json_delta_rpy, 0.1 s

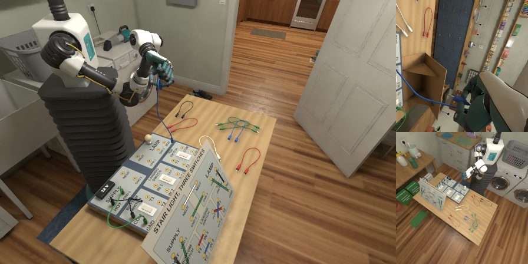R 421 -368 399, -15 -87 -48, 99 -15 -4, 1, tips 19 35 106, 19 56 107, 7 45 62, -10 43 55, -22 42 50. Base. Camera 485 -1098 830, 9 73 -67, 100 -9 3

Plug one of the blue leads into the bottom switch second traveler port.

{"arm": {"grip": 0.00}}
